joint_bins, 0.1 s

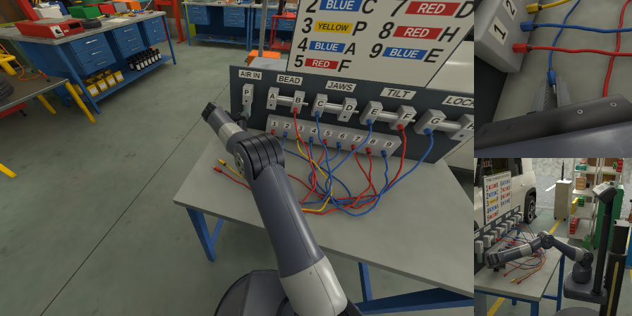R joints -42 65 33 -46 103 112, 593 269 21, 23 -74 -64, -96 -30 0, 14. Torso joints 325. Base. Camera 18 178 531, 66 20 -73, 29 -96 0

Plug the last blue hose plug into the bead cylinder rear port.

123 131 123 127 130 125 0 128 128 128 128
